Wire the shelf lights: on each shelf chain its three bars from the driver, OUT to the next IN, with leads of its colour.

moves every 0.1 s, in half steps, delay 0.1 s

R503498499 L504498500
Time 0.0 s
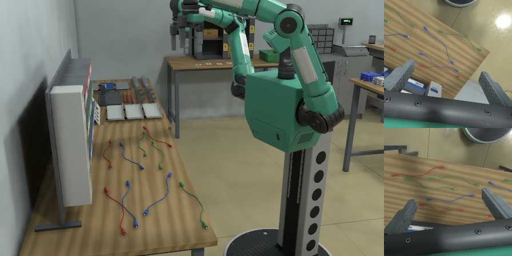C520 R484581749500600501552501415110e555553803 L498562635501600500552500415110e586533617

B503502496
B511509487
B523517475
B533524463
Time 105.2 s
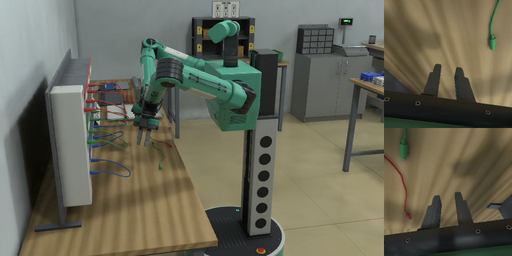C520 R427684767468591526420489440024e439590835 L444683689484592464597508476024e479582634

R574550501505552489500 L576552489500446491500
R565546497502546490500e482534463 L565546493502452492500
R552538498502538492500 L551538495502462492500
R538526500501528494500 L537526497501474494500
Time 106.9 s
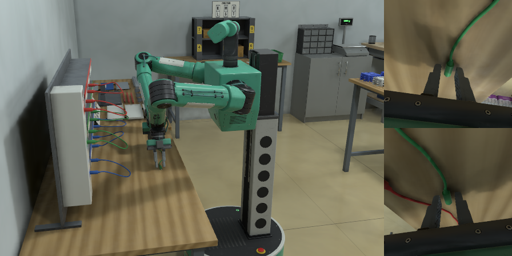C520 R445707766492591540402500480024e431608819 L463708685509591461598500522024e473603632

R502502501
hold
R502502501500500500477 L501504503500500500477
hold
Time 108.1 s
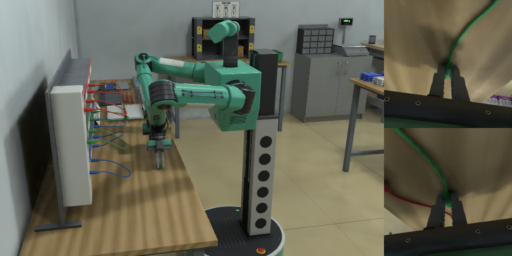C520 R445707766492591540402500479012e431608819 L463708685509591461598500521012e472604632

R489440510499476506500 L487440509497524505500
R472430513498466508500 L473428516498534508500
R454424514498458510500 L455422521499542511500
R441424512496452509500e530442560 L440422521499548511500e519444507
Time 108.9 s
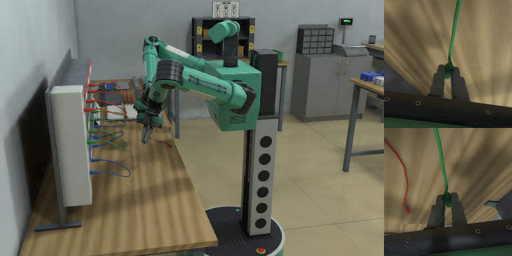C520 R424677770462590519431486429012e441588840 L442678693473590467592514462012e479584633

R424432489490448507500e535492567 L413430530506552511500
R425434485489450504500e530500558 L413432530508550512500
R424430478489448506500e526506549 L412432532508552510500
R427432473489448506500e516510536 L412432532508552510500
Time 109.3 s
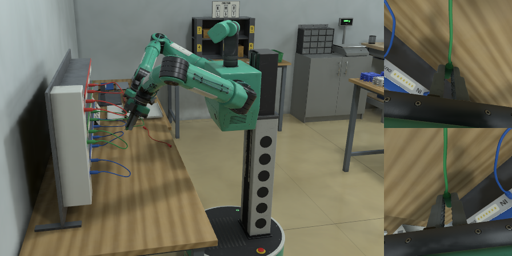C520 R407662767455589495464476410012e449585854 L422663700456589486569523432012e484580630

R427432466488448503500e507512519 L412432528511552510500
R430434461488448501500 L414434524512552508500
R441440457489454499500 L426442517510546507500
R451446458489460499500 L438448511509540504500
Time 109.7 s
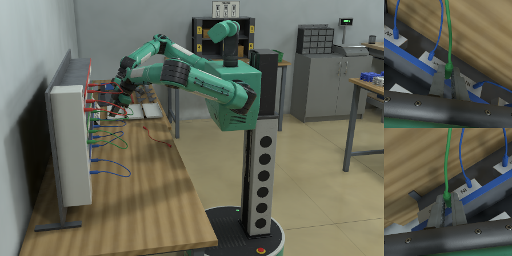C520 R389646759461586467504466406012e451588859 L401647707451586515533534412012e485584626

R469462468493472501500 L460462506507528503500
R481476478496482500500 L478476501505518504500
R495486487 L494488499
L501494498500502500500
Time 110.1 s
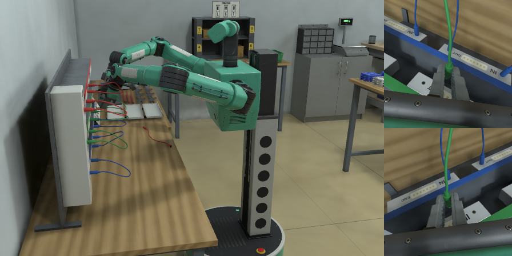C520 R384640754467585458518462409012e448590857 L394642707453584525519538409012e484587625

hold
hold
L502500501
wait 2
R504500500 L504500502
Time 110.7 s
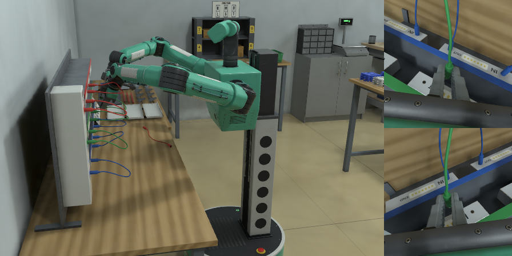C520 R384640753467585458518463409012e448590856 L394642707453584525519538409012e484587625

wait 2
L503498499
hold
R503496495 L501496503
R500492487 L495494511
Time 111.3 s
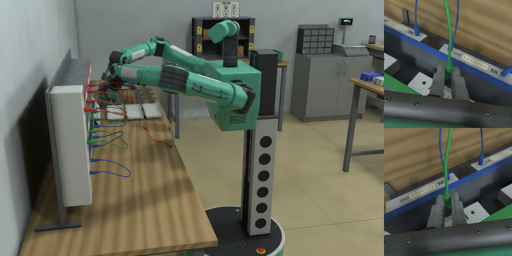C520 R384641753467585458518463409012e448590856 L394642708453584525519538409012e484587625

R498486475499498502500 L486490520
R495482463e485486462 L479484530
R493482459 L476482533
R492484465 L477486525
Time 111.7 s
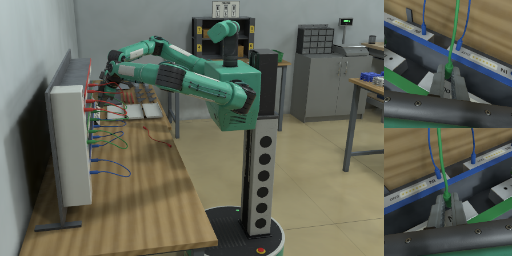C520 R383638747467584458519462409012e446588852 L390640713453585525519538409012e481587629

R490490478 L481492513
R488494488 L485496504
R487496494 L487498499
R488498497 L487498494
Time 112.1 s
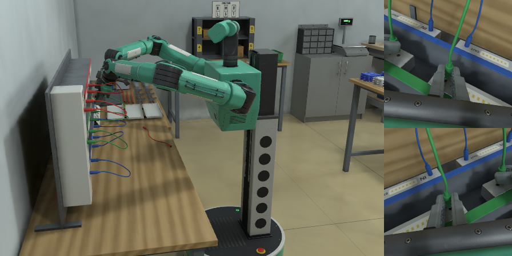C520 R380636743467584458519462409012e444587846 L386639716453585525519538409012e477587634

R488498497 L487498494
R484500497 L485500493
R480500495 L482502492
R476502495 L477502492
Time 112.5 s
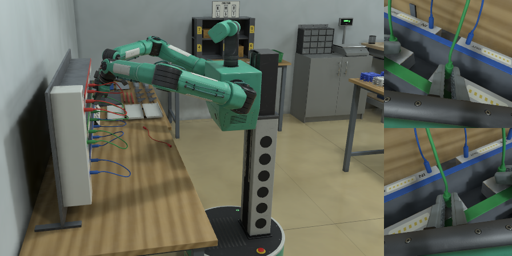C520 R378636742467585458519462409012e443588844 L384638715454585526519538409012e476588635

R476502495 L476502491499498502500
R478502496 L478504490
R475502497 L476504489
hold
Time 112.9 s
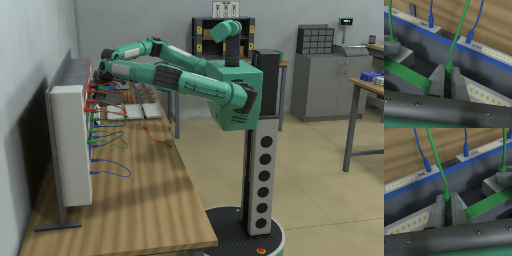C520 R377636742468585458519463409012e442589843 L383638715455585526519537409012e475589636

hold
R487500499500500504500 L487502494499498502500
R498498499501500503500 L499498497500500500500
R506498501499500502500 L505498498e508488497
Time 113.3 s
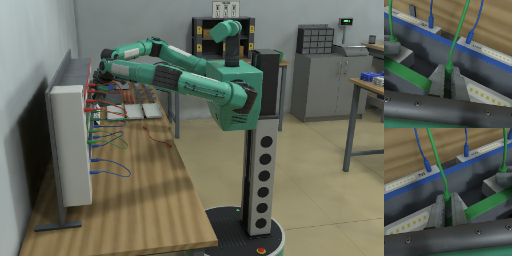C520 R377636742469585458520463409012e442589843 L383638715456586526519537409012e474589636

R511498501 L511498501
R511498501
hold
L509498500
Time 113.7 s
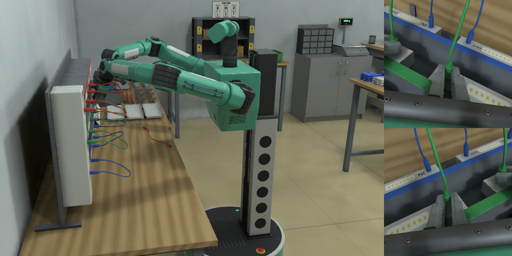C520 R377636742468585458520463409012e443589845 L383638715455585526519538409012e476587635

hold
R506496501500500500500 L506496501500500500500 B500500500
hold
hold
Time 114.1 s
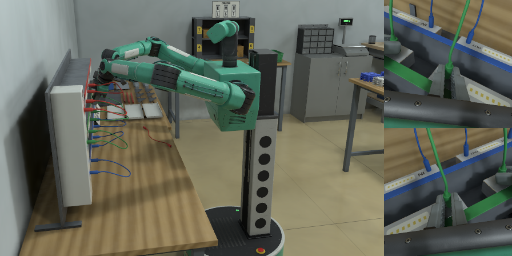C520 R377636742467585458520463409012e443588845 L383638715455585526519538409012e476587635

hold
R504496500 L504496500
hold
hold
hold
L504498500
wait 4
R503498499500500500512 L503498499500500500512
hold
hold
